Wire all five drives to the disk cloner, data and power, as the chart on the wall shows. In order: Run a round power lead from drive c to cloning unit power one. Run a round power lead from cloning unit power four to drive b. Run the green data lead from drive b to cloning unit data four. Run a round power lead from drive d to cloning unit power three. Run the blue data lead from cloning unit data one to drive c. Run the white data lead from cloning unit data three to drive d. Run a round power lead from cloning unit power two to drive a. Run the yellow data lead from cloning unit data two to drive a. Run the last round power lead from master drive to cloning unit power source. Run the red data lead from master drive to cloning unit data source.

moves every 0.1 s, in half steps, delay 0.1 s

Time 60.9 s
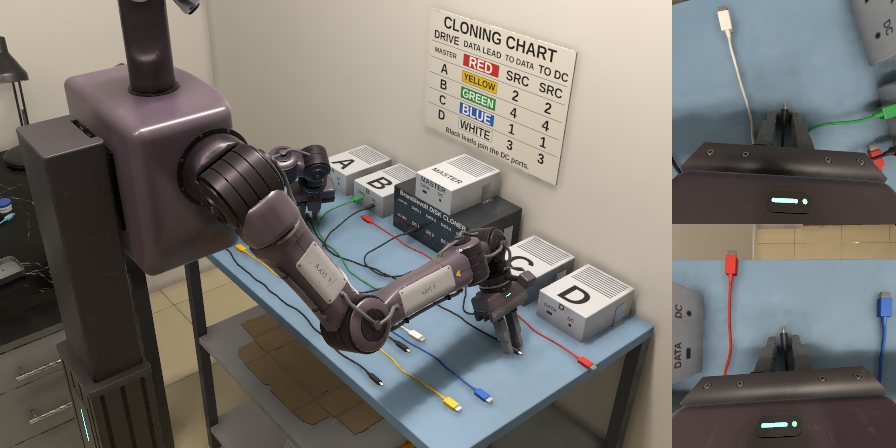C531 R584747541529591469427500432022e504693494 L478747671489591541597500526022e398697617

R497498499
hold
hold
hold
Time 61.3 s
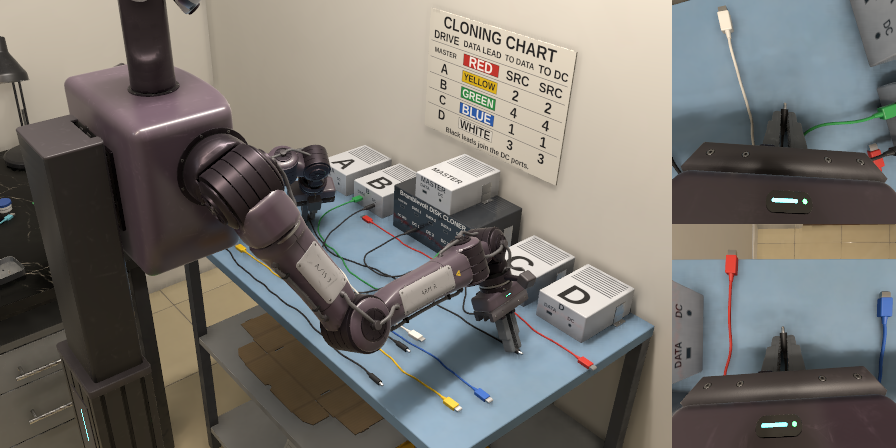C531 R584747541529591469427500432009e504693494 L478747671489591541597500526009e399697617

hold
R496488501502498499500 L501488496501500497500
R493478505503494497500 L504476492503504497500
R494466506504488494500 L511462483508510493500
R496458508504480492500 L524452472511514488500
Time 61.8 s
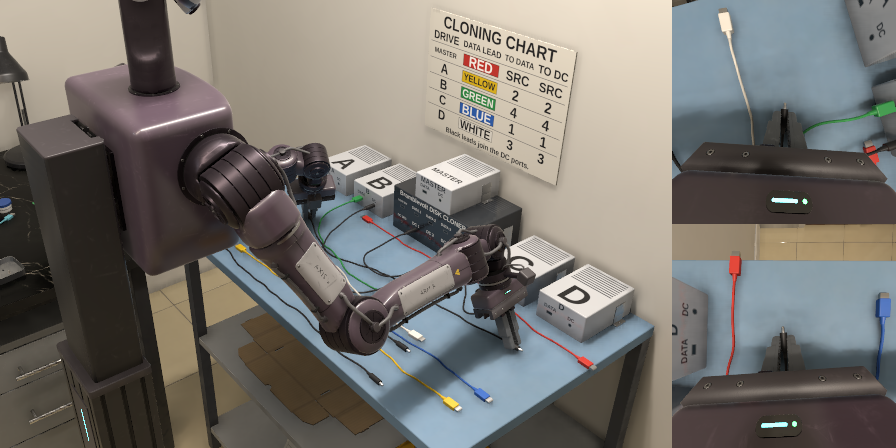C531 R584745542530591471428501430009e504693493 L479745670491590542597499524009e398697617

R506460504504468492500 L543446459512522487500
R515470501502456495500 L558444448511530490500
R526482495499448498500e503498484 L572448439507536495500
R533488492496444499500e510494486 L580454432504538501500
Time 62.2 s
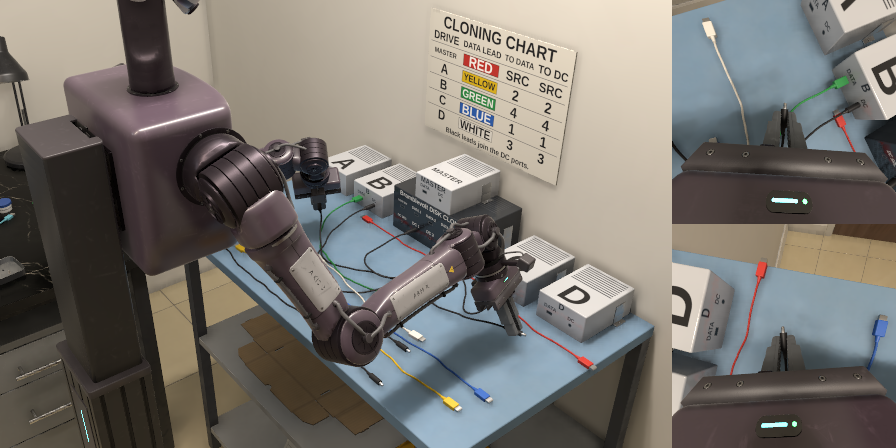C531 R585737543540590481447506415009e501695487 L487734661506587550599489508009e395696620

R536492494496442501500 L585456430502538506500
R535492498496442501500 L586460431501540508500
R533486503494442502500 L586468431497540510500
R532484506495440504500 L589476433497540510500
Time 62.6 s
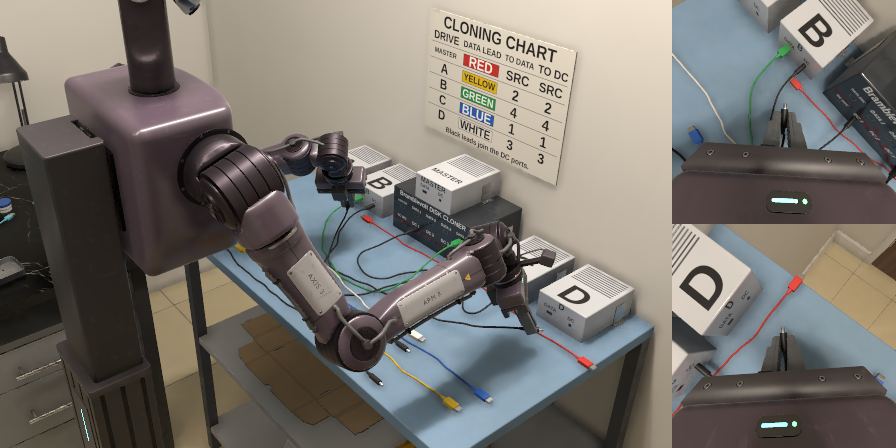C531 R593735542545589498488503401009e503694485 L506724647517586548597493478009e408695618

R533484510497440503500 L592484436496540508500
R532486512497442503500 L594492437494540508500
R530498513499448503500 L596496434494540508500e591466470
R526512512500456500500 L594500437494538506500
